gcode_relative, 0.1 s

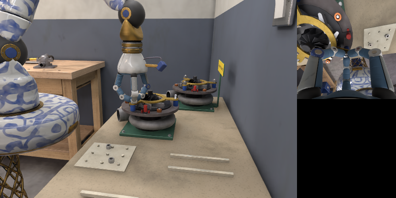R 414 69 113, 0 0 -100, -64 -77 0, 8, tips 0 -12 132, 11 6 132, -10 6 133. Base. Camera 580 -574 317, -17 94 -28, 98 18 1

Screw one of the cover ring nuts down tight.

G91 G1 X0.0 Y-0.2 Z-0.4 A0.1 B0.0 C-1.4 S0.0
M100 (thumb) 0.0 1.0 -0.7
